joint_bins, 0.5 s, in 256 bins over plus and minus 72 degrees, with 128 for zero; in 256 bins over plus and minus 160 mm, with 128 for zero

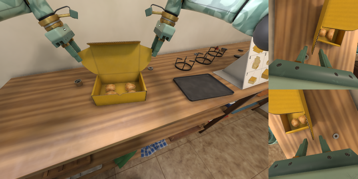R joints 134 25 -108 56 -86 106 -90, 667 -175 187, 3 30 -95, 100 -7 1, 39. L joints 131 25 -103 52 -92 111 -95, 674 178 183, 2 -32 -95, -100 -4 -1, 40. Torso joints 157. Base. Camera 235 -12 369, 70 -11 -70, -15 -99 0

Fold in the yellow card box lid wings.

128 127 129 129 128 126 132 69 128 128 128 128 128 128 128 69 128 128 128 128
